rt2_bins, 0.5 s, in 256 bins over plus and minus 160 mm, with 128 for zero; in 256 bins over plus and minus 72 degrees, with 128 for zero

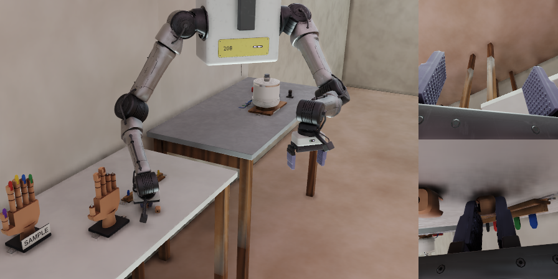R 257 -433 803, -64 4 -76, -7 -100 0, 19. L 576 53 1051, 0 0 -100, 0 -100 0, 94. Camera 1875 -636 1719, -89 25 -38, 27 96 0

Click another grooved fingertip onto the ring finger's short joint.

0 128 127 154 127 126 127 255 128 128 128 128 128 128 0
